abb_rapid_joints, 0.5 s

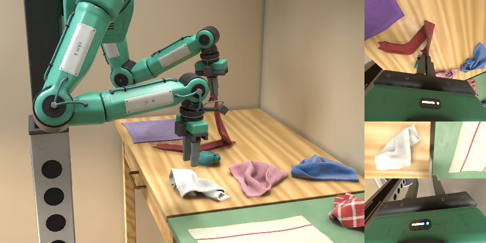R joints -33 25 15 129 29 -99 -5, 254 -398 296, -2 1 -100, 18 -98 -1, 38. L joints 14 3 -34 110 6 -114 89, 474 58 361, 14 1 -99, 80 -60 10, 3. Torso joints 886. Base. Camera -136 -1748 846, 25 92 -30, 97 -26 0
T_ROB_R: MoveAbsJ [-33.3,24.6,14.5,129.0,29.2,-98.6,-5.4], vmax, fine, tool0;
T_ROB_R: g_MoveTo 38.4;
T_ROB_L: MoveAbsJ [13.8,3.1,-33.9,110.3,5.9,-113.5,89.3], vmax, fine, tool0;
T_ROB_L: g_MoveTo 3.1;
Set_torso [885.7];
Set_base [0.0,0.0,0.0];

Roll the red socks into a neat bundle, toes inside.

T_ROB_R: MoveAbsJ [-33.4,24.6,14.6,129.0,29.2,-98.6,-5.4], vmax, fine, tool0;
T_ROB_L: MoveAbsJ [13.8,3.1,-33.8,110.4,5.9,-113.5,89.3], vmax, fine, tool0;
T_ROB_L: g_MoveTo 3.5;
Set_base [0.1,0.0,0.0];
